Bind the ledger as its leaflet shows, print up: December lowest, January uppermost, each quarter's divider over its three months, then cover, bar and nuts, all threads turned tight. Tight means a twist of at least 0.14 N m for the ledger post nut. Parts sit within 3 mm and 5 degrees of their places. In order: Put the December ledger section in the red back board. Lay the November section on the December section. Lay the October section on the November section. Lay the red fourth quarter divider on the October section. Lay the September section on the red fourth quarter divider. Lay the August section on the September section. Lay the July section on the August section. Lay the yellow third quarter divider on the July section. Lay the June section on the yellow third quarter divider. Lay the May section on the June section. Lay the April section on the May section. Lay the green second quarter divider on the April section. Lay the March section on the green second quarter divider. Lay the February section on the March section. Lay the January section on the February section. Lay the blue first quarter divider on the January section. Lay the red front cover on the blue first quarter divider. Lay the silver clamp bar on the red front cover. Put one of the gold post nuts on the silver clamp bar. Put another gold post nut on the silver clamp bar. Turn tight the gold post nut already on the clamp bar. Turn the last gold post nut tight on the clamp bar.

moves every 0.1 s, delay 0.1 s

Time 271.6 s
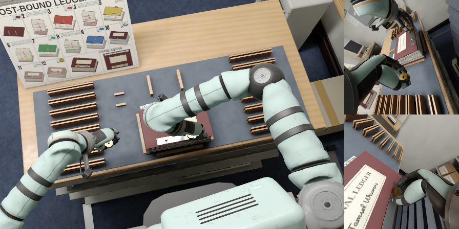C571 R520755323500600499600500501031t513518605i520561606m505561605e561681334 L457749313500600500426500433017t513476604i520448605m505446605e400711238

R501499499501446500500
R501499499501447500500
R501499499501451500500e532532501
R502499499501470500500
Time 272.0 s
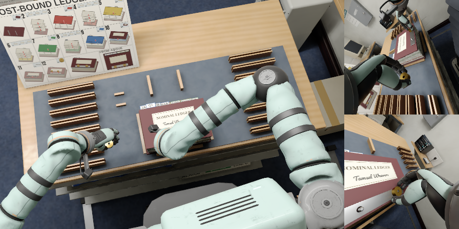C571 R520755323500600500566500575031t513518605i520561606m505561605e566687335 L457749313500600500426500433017t514476604i520448606m505446605e400711238

R502499499
R501499499500499501500
hold
R501499499500500500500 Lt499489497
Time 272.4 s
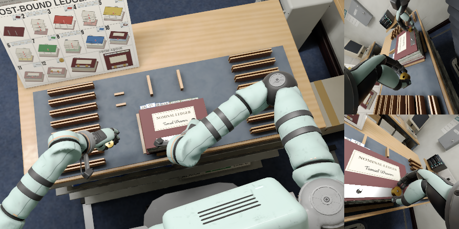C571 R520755323500600500544500590031t513518605i520561606m505561605e573693335 L457749313500600500426500433017t514476604i520448606m505446605e400711238

Rt500505500i500496500m501497500
R502500499t500507500i500494500m501495500
R502501499t500507500i500494500m500495500
R501501499t500506500i500494500m500495500
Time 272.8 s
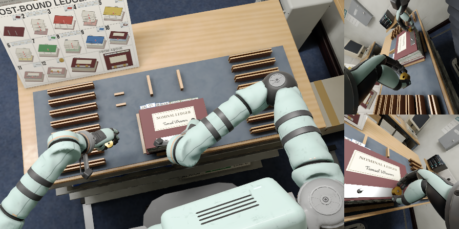C571 R520755323500600500543500590024t513521605i520558606m506558605e573694335 L457749313500600500426500433017t514476604i520448606m505446605e400711238

Rt500500499i500494500m500495500
Rt500503499i499498499m500499500
Rt501514496i498494498m500495498
Rt502525491i498489496m499490495
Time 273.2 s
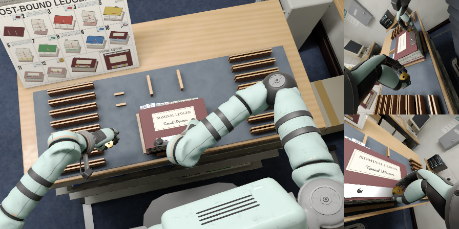C571 R520756323500600500544500590020t513522605i521554606m506555606e573694335 L457749313500600500426500433017t514476604i520448606m505446605e400711238

Rt503532486i498485494m499487493
Rt503530487m499487494
R502498500500504500500
R502498499500522500500i497486495
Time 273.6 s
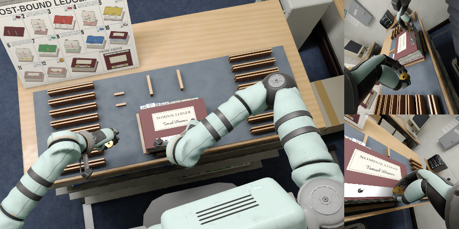C571 R520756323500600500544500590016t513525604i521553605m505554605e573694335 L457749313500600500426500433017t514476604i520448606m505446605e400711238

R502498499500540500500
R501498500500549500500
R502498499500551500500e481483497
R502498499500551500500
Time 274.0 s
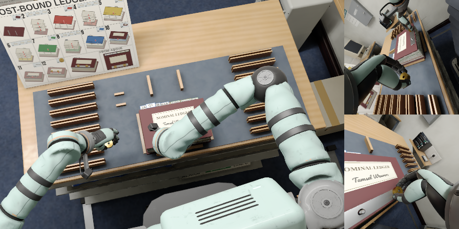C571 R520756323500600500583500556016t513525604i521553605m505554605e563684335 L457749313500600500426500433017t514476604i520448606m505446605e400711238

R502498499500550500500
R502498499500550500500
R502498499500550500500
R502498498500550501500
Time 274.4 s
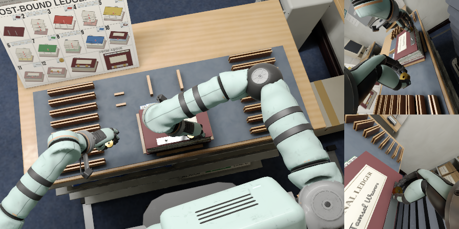C571 R520756323501600500598499481016t513525604i521553605m505554605e560680334 L457749313500600500426500433017t514476604i520448606m505446605e400711238

R502498498500550501500
R502498498500550500500
R502498498500551500500
R502498498500551501500
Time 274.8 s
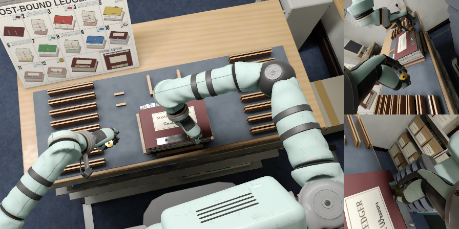C571 R520756323501600500557500418016t513525604i521553605m505554605e569681336 L457749314500600500426500433017t514476604i520448606m505446605e400711238

R502498498500550501500
R502498498500550501500e541498500
R501498498500546501500
R501498498499528501500
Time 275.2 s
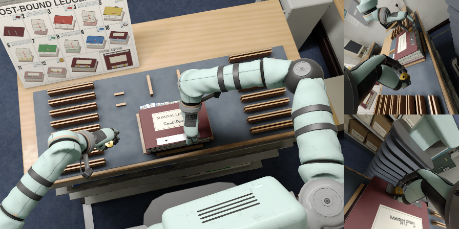C571 R520756323501600500482501402015t509526604i521552605m505554605e586681338 L458749313500600500426500433017t514476604i520448606m505446605e400711238

R500497499499510501500t510526489i497490496
Rt512529488i497489496m500485493
Rt513528488
R499498499501502500500i497488495
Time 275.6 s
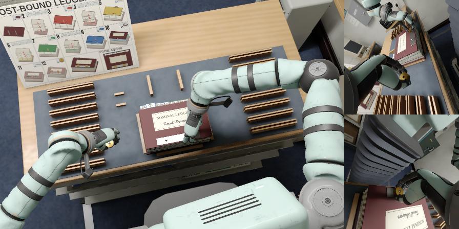C571 R521756323500600499457499410014t506526604i521551605m505555605e593681337 L458749313500600500426500433017t514476604i520448606m505446605e400711238

R500498498501515500500t513529487
R500498498500526500500e518492497
R500497499500519501500
R500497499500507501500t515529487
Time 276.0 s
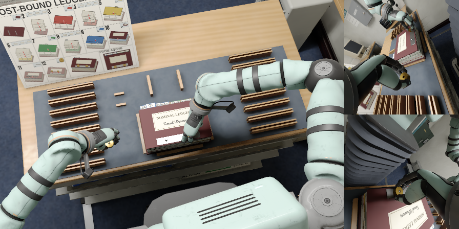C571 R521756323500600499439500421014t507526604i522551605m506555605e597680337 L458749313500600500426500433017t514476604i520448606m505446605e400711238

hold
hold
R499498499501516500500
R499498499500529500500t516529486i496488495m498484492e510483498
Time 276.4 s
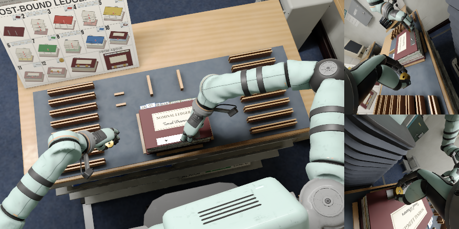C571 R521756323500600499435499424014t508526604i522551605m506555605e598679336 L458749313500600500426500433017t514476604i520448606m505446605e400711238

R499497499500520500500
R499498499500507500500
Rt516530486i496485494m501487494
Rt514529486i495483493m501492496
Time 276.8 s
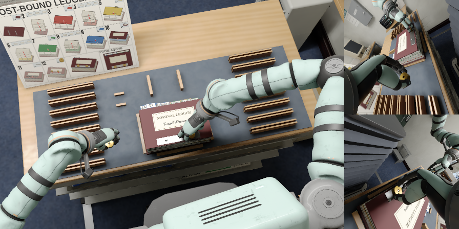C571 R520756323499600499416499445013t510526604i522554605m503550603e601674336 L457749313500600500426500433017t514476604i520448606m505446605e400711238

Rt511523491i496486495m501495498 L504497498500501500500
Rt503508498i499495499m499498499 L513496498500504500500
Rt499500500i501499500m499500500 L523494500500507500500
Rt500499500i501501500m499501500 L533494502500509500500
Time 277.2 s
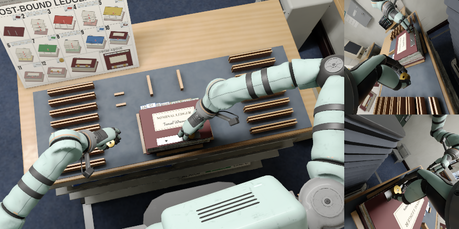C571 R520756324499600500416499446014t511525604i521555605m504550603e601674336 L460748314500600500424500435017t514476604i520448606m505446605e400711240

Rt501499500i501502500m500502500 L540495503500509500500t499489497i499505498e514516534
R502496498t502499500i501502500m500503500 L545496504500510500500e519518537
R502493498t502495499i500505499m500507500 L548497504500510500500t499487496e522515539
R502489499t503489499i499510500m501515501 L546497503500510500500t500485495i499505498m499508497e524512536
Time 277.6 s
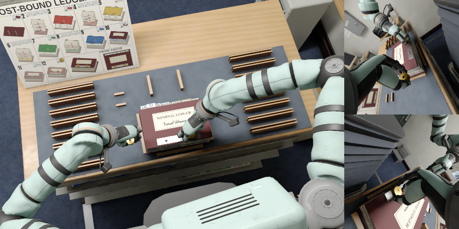C571 R520755323499600499416499446020t510522605i522557606m503552603e601674336 L476747316500600500415500447017t513476604i520448605m505446605e406717254

R504487500i498508500m502512502 L542500503500509500500
R512488503t501495500m502506501 L535501503501509499500
R522490508 L528502502501508499500i499506498m500509496
R530489513m501500500 L520503500500507500500
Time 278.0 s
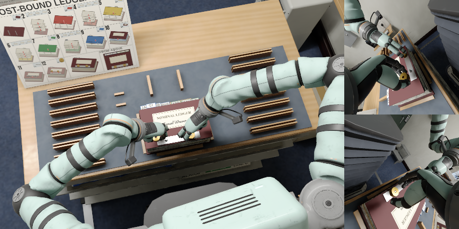C571 R523750324499600500416499446040t512513604i520565605m505565605e604671335 L494748318500600500409500460016t512476604i520448605m505446605e416722269

R537488516 L513503500500506500500t501488497i499505499m500508497
R542486518e533492484 L507501500t501489497i499504499m500507497
R544486519500500499500 Lt500490497i500503499
R544486519
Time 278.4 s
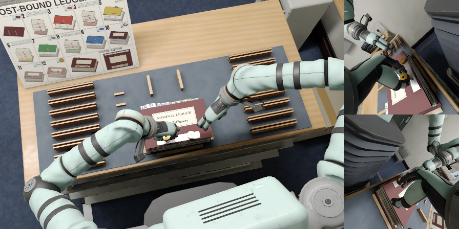C571 R538745332499600500416499446040t512513604i520565605m505565605e619669329 L501749319500600500406500467017t513476604i520448605m505446605e420723273

R544487519 Lm500506498
R542489519
R538492517
R531496514e508497492
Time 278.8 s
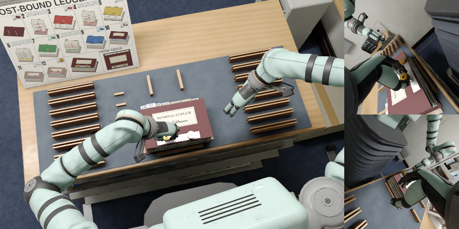C571 R558740341499600500416499446040t512513604i520565605m505565605e632667320 L501749319500600500406500467017t512476604i520448605m505446605e420723273

R523500510
R512500505
hold
hold
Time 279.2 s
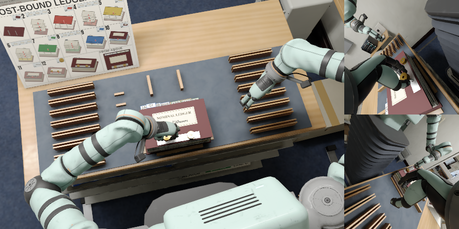C571 R568740346499600499416499446040t512513604i520565605m505565605e635666317 L501749319500600500406500467017t512476604i520448605m505446605e420724274

Lt501490497m500507497
hold
hold
R499499499 L499499499
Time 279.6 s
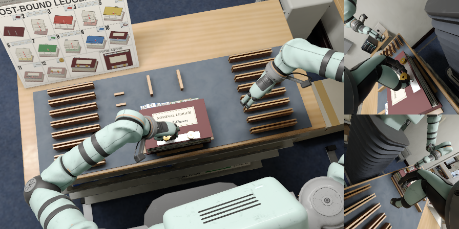C571 R568740346500600500416500446040t512513604i520565605m505565605e635666317 L501749319500600500406500467017t513476604i520448605m505446605e420724274

R498499499 L498499499
hold
hold
L499499498
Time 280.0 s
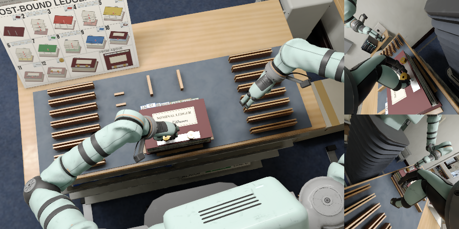C571 R568740346500600500416500446040t512513604i520565605m505565605e635666317 L501749319500600500406500467017t513476604i520448605m505446605e420724273

hold
L500500498
L501504498
L501506497
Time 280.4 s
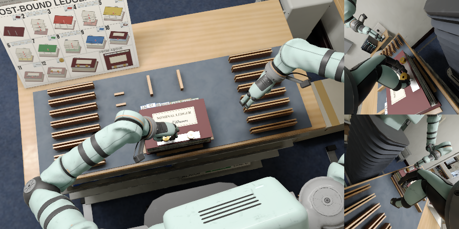C571 R568740346500600500416500446040t512513604i520565605m505565605e635666317 L501750319500600500406500467017t513476604i520448605m505446605e420724273

L500506498
L500504499
L500502499
L500502499t502490497i499504499
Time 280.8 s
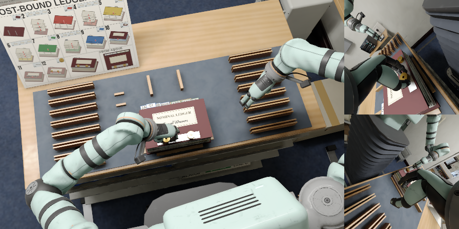C571 R568740346500600500416500446040t512513604i520565605m505565605e635666317 L501753318500600500406500467017t513476604i520448605m505446605e421725272

hold
L499500498
hold
hold
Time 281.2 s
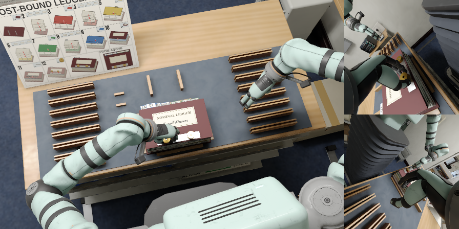C571 R568740346500600500416500446040t512513604i520565605m505565605e635666317 L501754318500600500406500467017t514476604i520448605m505446605e421726271

L500501499
L500502499
L499502499
L499501499500504500500
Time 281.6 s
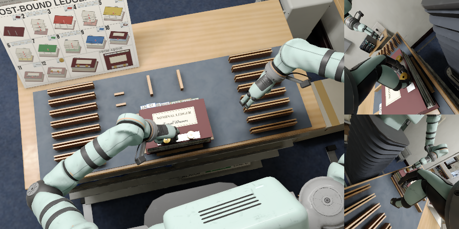C571 R568740346500600500416500446040t512513604i520565605m505565605e635666317 L501755318500600500406500467017t514476604i520448605m505446605e421726271

L499500499500524500500e504495510
L499500499500544500500t499490498
L499499499500552500500t499489497i499505498m500507497e515484531
L500499499500554500500t499487496i499506498m500508497
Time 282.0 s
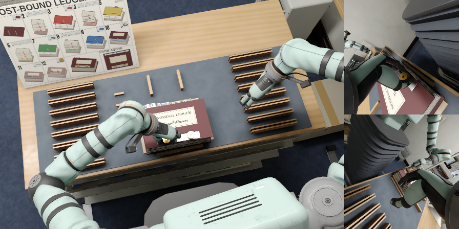C571 R568740346500600500416500446040t512513604i520565605m505565605e635666317 L501755318500600500401500512017t514476604i520448605m505447605e423724276

L500499499500554500500t500485496
L500499499500554500500
R500498498 L501499499500554501500
L501499499500554501500t499485495e534481529
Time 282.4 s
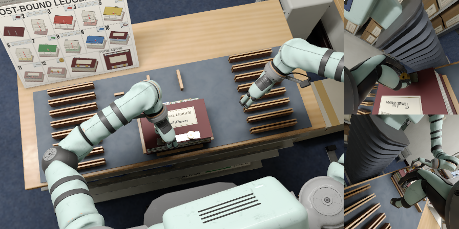C571 R568740346500600499416500446040t512513604i520565605m505565605e635666317 L501755318501600500443500582016t515476604i520449605m506447604e432715291

L501499498500553501500
L501499498500554501500e532472525
L502499498500554501500e530462524
L502499498501554501500e528460520
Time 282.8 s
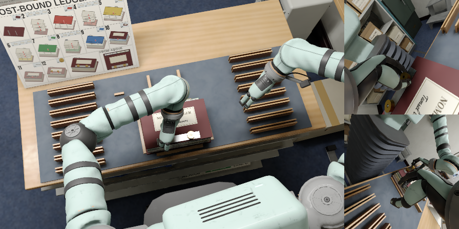C571 R568740346500600499416500446040t512513604i520565605m505565605e635666317 L501755319501600500522500598016t516476604i520448605m506448604e446705303

L501498498501554500500t496485495e526463516
L501498498500554500500e523471511
L501499498500554501500e516480506
L501499497501554500500e509488503
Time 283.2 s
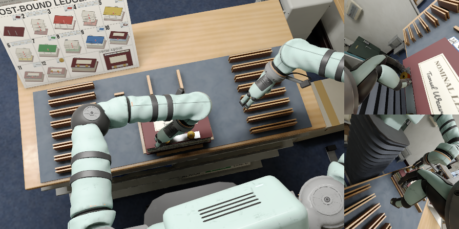C571 R568740346500600499416500446040t512513604i520565605m505565605e635666317 L501755319500600499587500550016t516476604i521447605m506447605e456689311

L500499497501554500500
L500499497501554500500t496487496i498508498e490504498
L500499496500554500500
L500499496500551500500
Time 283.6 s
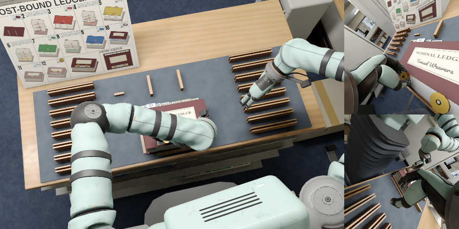C571 R568740346500600499416500446040t512513604i520565605m505565605e635666317 L501755319500600500595500469016t515475604i520447605m506446605e456687311

L499499496501531499500
L499499496501510499500
hold
hold
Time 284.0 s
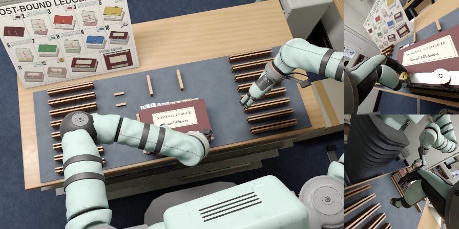C571 R568740346500600499416500446040t512513604i520565605m505565605e635666317 L501755319499600500576500436016t514476604i520448605m506446605e448695308

Lt497490497i499506498m499507497
Lt499497499i500502499m500502499
Lt500501500i500499500m500499500
Lt500501500i500499500
Lt499502500i499498500m500499500
Lt500502500i499498500m500498500
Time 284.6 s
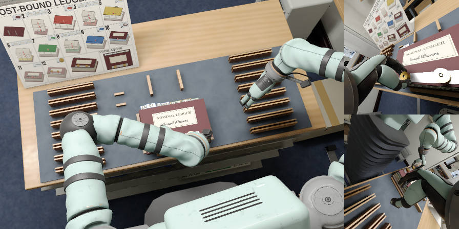C571 R568740346500600500416500446040t512513604i520565605m505565605e635666317 L501755318499600500576500436020t515477604i521445606m506444605e448695307

Lt499505500i499494500m500495500
Li500494499
hold
Lt499501501i500499500
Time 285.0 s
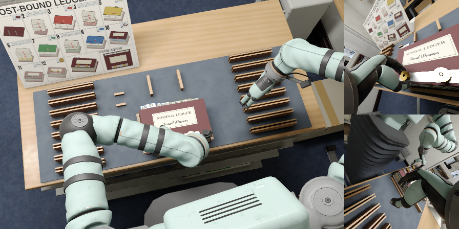C571 R568740346500600500416500446040t512513604i520565605m505565605e635666317 L501755318500600500577500436029t514481604i520440605m506440605e448695307

L499498499
L499497500
L499496501500496500500
L499497500500477500500
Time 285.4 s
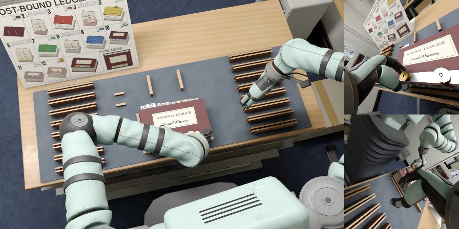C571 R568740346500600499416500446040t512513604i520565605m505565605e635666317 L501755318500600500577500436031t513482605i520439605m506439605e448695307

L499499499500457500500
L500498499500448500500
L500498499500446500500
L499498499500446500500
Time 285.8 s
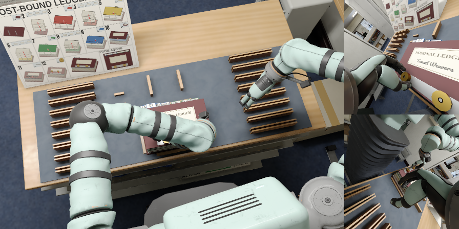C571 R568740346500600500416500446040t512513604i520565605m505565605e635666317 L501755319500600500599500486031t513482605i520439605m506439605e457684311

L498498499500446500500e503495501
L498498499500446500500
L499499498500446499500
L499498499500446499500
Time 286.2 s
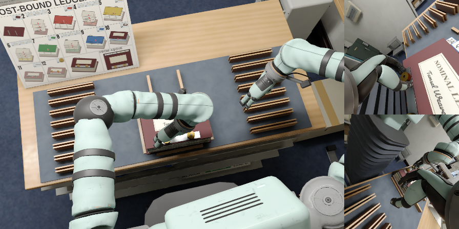C571 R568740346500600500416500446040t512513604i520565605m505565605e635666317 L501755319500600500577500564031t513482605i520439605m506439605e459680312

L499498499500447500500
L499499499500447500500
L499500499500446499500
L498499499500446499500e460501486
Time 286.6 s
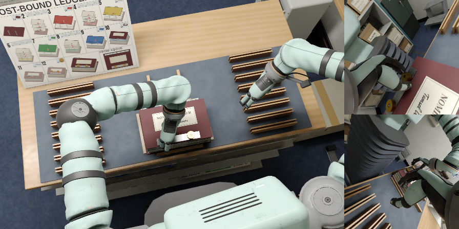C571 R568740346500600500416500446040t512513604i520565605m505565605e635666317 L501755319499600500504500600031t513482605i520439605m506439605e448681310

L498499498500447499500
L498499498500446499500e459497480
L498499498500446499500
L499499498501447499500e471486482
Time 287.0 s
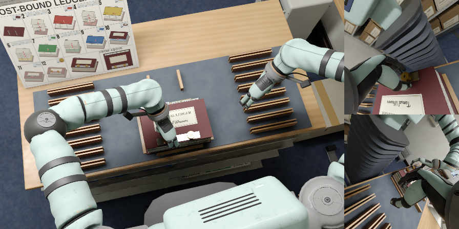C571 R568740346500600499416500446040t512513604i520565605m505565605e635666317 L501755319499600500428499570031t513482605i520439605m506439605e431680302

L499499498501450499500
L500498498500470499500
L500498497500491499500
L500499498
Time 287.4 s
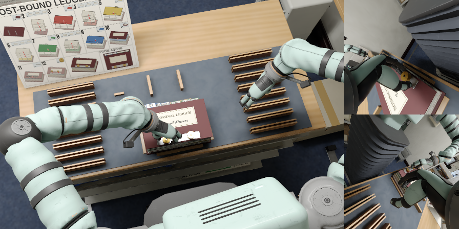C571 R568740346500600500416500446040t512513604i520565605m505565605e635666317 L501755319499600500400500510031t513482605i520439605m506439605e423672297

hold
Lt500496500i500503500m500503500
L499500498t500494500i500505500m500505500
L499501498t500494500i500505500m500505500
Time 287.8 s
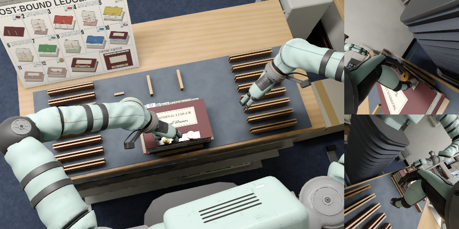C571 R568740346500600499416500446040t512513604i520565605m505565605e635666317 L501755319500600500400500509029t513481605i520439605m506440605e422672297

Lt500495500i500505500m500505500
Lt500500499i500506500m500505500
Lt500498499i500501500m500501500
Lt500491498i500503499m499502499
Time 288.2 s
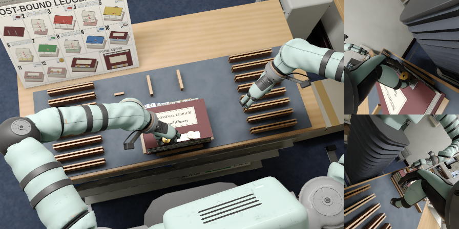C571 R568740346500600500416500446040t512513604i520565605m505565605e635666317 L501755319500600500400500509020t513477605i520445606m506445606e422673297

Lt501484496i499505498m499505498
Lt502481495i499508498m499507497
Lt502483495m500507497
L500499498500503500500i499509497
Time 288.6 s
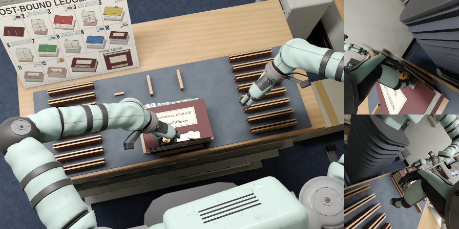C571 R568740346500600500416500446040t512513604i520565605m505565605e635666317 L500755319500600500400500509017t512475604i520445605m505446605e422673297

L500499498500522500500m500507497e505515504
L500499498500544500500
L500499498500553500500
L500499498500554500500e535512520
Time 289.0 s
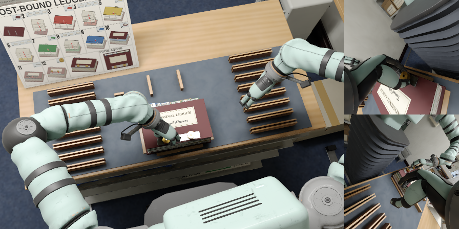C571 R568740346500600500416500446040t512513604i520565605m505565605e635666317 L501755319500600500409500542017t512475605i520446605m505446605e425679299

L500499498500554500500
L500499498500554500500e542501518
L499499498501553500500
L499498498501554501500
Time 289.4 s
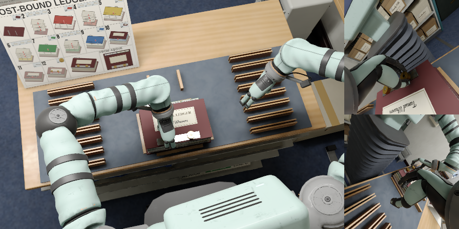C571 R568740346500600499416500446040t512513604i520565605m505565605e635666317 L501755319501600499470501596017t513475605i520446605m505446605e441682307

L499499498501554501500
L498499498501554501500
L498498498501554501500e526495505
L498498499501554501500
